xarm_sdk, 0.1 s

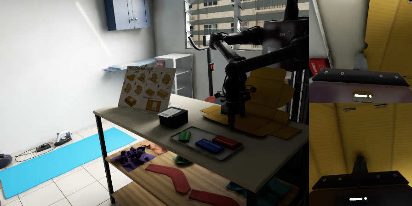R 406 65 816, -4 15 -99, 96 27 0, 0. L 558 173 823, 1 -2 -100, -96 -28 -1, 0. Base. Camera 1218 1077 1337, -27 -91 -32, -94 32 -9
right.set_servo_cartesian([405.9, 64.5, 816.2, -179.9, -9.1, 105.9])
right.set_gripper_position(0)
left.set_servo_cartesian([558.2, 173.3, 822.7, -179.4, -1.1, -73.9])
left.set_gripper_position(0)
base.move(0.0, 0.0, 0.0)

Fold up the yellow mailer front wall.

right.set_servo_cartesian([406.5, 65.2, 804.4, -180.2, -9.4, 105.8])
right.set_gripper_position(39)
left.set_servo_cartesian([544.4, 170.0, 840.7, -182.4, -5.9, -74.2])
left.set_gripper_position(1)
base.move(0.1, 0.0, 0.0)
